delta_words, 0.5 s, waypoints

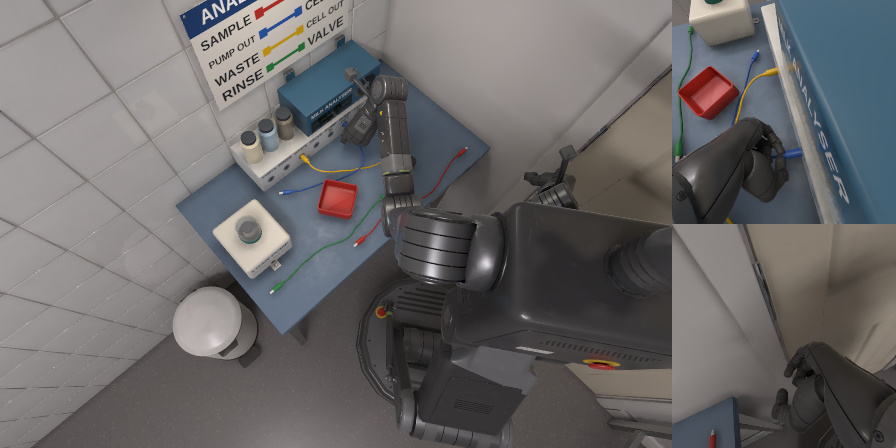R 513 827 473, -18 70 69, 98 18 8, 9, tips 17 30 106, 18 64 107, 6 44 74, -10 40 66, -22 39 60. L 58 925 677, -2 85 53, 58 -42 70, 0, tips 14 -46 105, 18 -59 107, 6 -45 63, -10 -43 56, -22 -41 51. Base. Camera 958, 1 93 38, 100 -1 0

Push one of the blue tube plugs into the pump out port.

R left 2 down 1 away 2 tipaway 0 open 1t500500500i500500500m500500500r500500499l500500500 L right 1 down 1 near 4 tipaway 1 tipleft 1 open 1t509475473i509536472m500500501r500500501l500500500 B500501500
